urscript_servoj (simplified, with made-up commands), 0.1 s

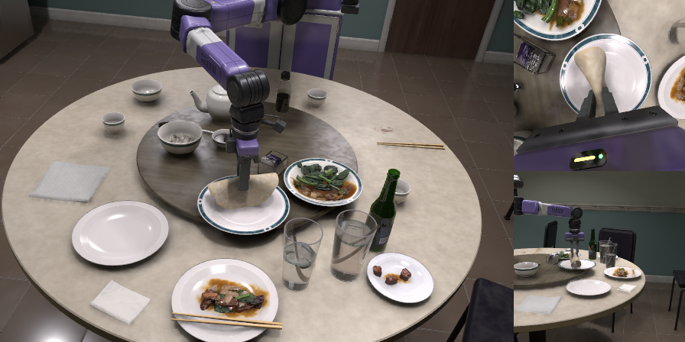R joints 42 94 -98 82 -84 83 -67, 903 -40 74, 0 0 -100, 96 29 0, 17. Torso joints 312. Camera 1874 44 822, -81 -4 -59, -10 99 6
servoj([0.7312, 1.6486, -1.7070, 1.4357, -1.4746, 1.4425, -1.1707])
rq_move(216)
set_torso([0.312])

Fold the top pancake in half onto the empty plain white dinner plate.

servoj([0.7301, 1.6545, -1.7027, 1.4321, -1.4687, 1.4487, -1.1735])
rq_move(203)
